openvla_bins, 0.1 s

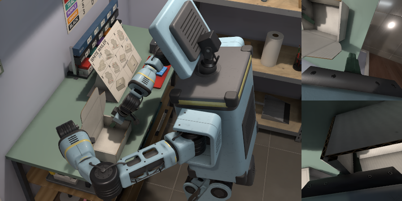R -197 122 1962, -49 53 69, -28 66 -70, 9. L -326 220 1640, -2 48 87, -29 83 -47, 0. Base. Camera 1447, 1 -73 -68

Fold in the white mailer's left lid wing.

128 128 128 128 128 128 21 126 124 136 129 131 127 1 128 128 128
